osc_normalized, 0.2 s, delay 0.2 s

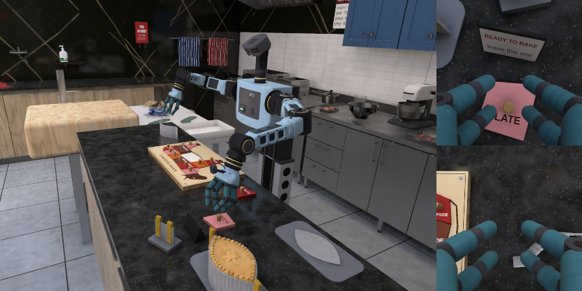R 447 -324 183, 43 1 -90, 1 -100 -1, 24, tips 19 -20 131, 19 20 131, -19 20 131, -19 -20 131. L 606 549 77, 46 9 -88, 19 -98 0, 27, tips 19 21 132, 19 -22 132, -19 -22 131, -19 22 131. Base. Camera 1043 1321 612, -46 -82 -34, -88 48 3

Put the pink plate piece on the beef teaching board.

[0.001, 0.004, 0.000, 0.000, 0.000, 0.000, 0.58, 0.000, 0.000, 0.000, 0.000, 0.000, 0.000, 0.000, 0.000, 0.000, 0.000, 0.000, 0.000, 0.000, 0.000, 0.000, 0.000, 0.000, 0.000, 0.51, 0.000, 0.000, 0.000, 0.000, 0.000, 0.000, 0.000, 0.000, 0.000, 0.000, 0.000, 0.000, 0.000, 0.000, 0.000]
